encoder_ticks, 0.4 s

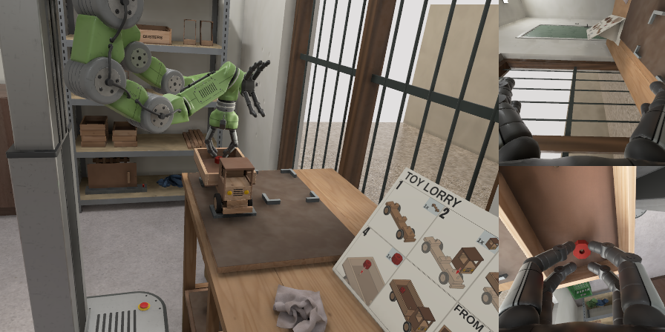R joints -35 -14 58 65 60 -142 -74, 400 47 929, -5 5 -100, -97 24 6, 18, tips 19 -17 147, 18 17 146, -18 17 147, -18 -17 147. L joints 32 16 29 51 137 -128 -38, 590 222 1109, 33 -94 0, 0 -1 -100, 126, tips 18 97 130, 18 -97 132, -18 -98 131, -18 98 132. Torso joints 783. Base. Camera 136 -1144 1364, 28 89 -36, 96 -27 8
1651,1888,2713,2792,2732,427,1205,18,19,-17,147,18,17,146,-18,17,147,-18,-17,147,2407,2231,2378,2626,3608,593,1612,126,18,97,130,18,-97,132,-18,-98,131,-18,98,132,783,0,0,2048

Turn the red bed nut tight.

1637,1952,2627,2828,2797,323,697,18,18,-16,147,18,17,147,-18,17,147,-18,-17,147,2407,2231,2378,2626,3609,593,1613,126,18,97,130,18,-97,131,-18,-97,131,-18,98,132,783,0,0,2048
